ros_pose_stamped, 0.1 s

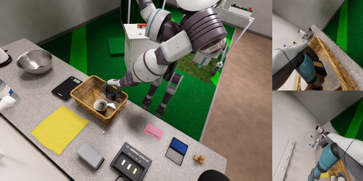R 368 -363 707, 95 4 -30, -8 -92 -38, 119, tips 21 -14 152, 30 130 154, 6 130 155. L 526 -237 123, 35 -7 -94, 1 100 -7, 66, tips 21 -11 153, 29 -98 154, 5 -96 154. Camera 959 160 916, -57 -27 -78, -54 84 10
right_pose: {position: {x: 0.3679, y: -0.3629, z: 0.7067}, orientation: {x: -0.794, y: 0.147, z: -0.574, w: 0.134}}
right_gripper: {position: 0.1190}
right_thumb: {thumb_x: 0.0213, thumb_y: -0.0136, thumb_z: 0.1519}
right_index: {index_x: 0.0299, index_y: 0.1296, index_z: 0.1536}
right_middle: {middle_x: 0.0057, middle_y: 0.1302, middle_z: 0.1545}
left_pose: {position: {x: 0.5262, y: -0.2375, z: 0.1229}, orientation: {x: 0.000, y: 0.984, z: -0.035, w: 0.175}}
left_gripper: {position: 0.0657}
left_thumb: {thumb_x: 0.0207, thumb_y: -0.0105, thumb_z: 0.1531}
left_index: {index_x: 0.0294, index_y: -0.0975, index_z: 0.1544}
left_middle: {middle_x: 0.0054, middle_y: -0.0957, middle_z: 0.1544}

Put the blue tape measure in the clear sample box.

right_pose: {position: {x: 0.3674, y: -0.3632, z: 0.7068}, orientation: {x: -0.794, y: 0.147, z: -0.574, w: 0.134}}
right_thumb: {thumb_x: 0.0212, thumb_y: -0.0135, thumb_z: 0.1519}
left_pose: {position: {x: 0.5261, y: -0.2358, z: 0.0909}, orientation: {x: 0.000, y: 0.984, z: -0.035, w: 0.176}}
left_gripper: {position: 0.0506}
left_thumb: {thumb_x: 0.0215, thumb_y: -0.0379, thumb_z: 0.1496}
left_index: {index_x: 0.0291, index_y: -0.0807, index_z: 0.1517}
left_middle: {middle_x: 0.0058, middle_y: -0.0860, middle_z: 0.1523}
